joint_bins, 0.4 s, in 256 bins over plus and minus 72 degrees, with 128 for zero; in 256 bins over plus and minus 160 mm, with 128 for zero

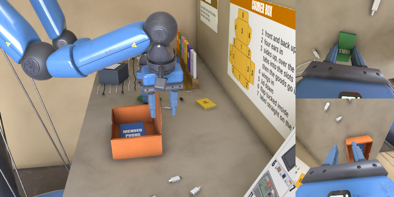R joints 5 32 78 11 -113 -105, 606 -225 192, -3 18 -98, -97 -23 -1, 44. L joints 7 11 80 0 -91 148, 498 268 16, 0 0 -100, -41 -91 0, 43. Torso joints 719. Base. Camera 683 -981 557, -14 91 -40, 99 12 -6

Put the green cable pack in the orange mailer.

128 128 128 128 128 128 118 128 128 134 128 122 128 104 128 128 128 128
